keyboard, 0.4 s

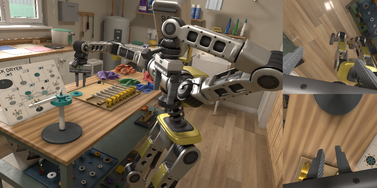R -292 412 1074, 0 100 0, -99 0 -14, 24. L 100 243 636, 0 100 0, -29 0 96, 110. Base. Camera 631, 4 37 93, 99 -11 0

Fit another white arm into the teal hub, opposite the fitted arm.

R> d29 f36 w78 q16
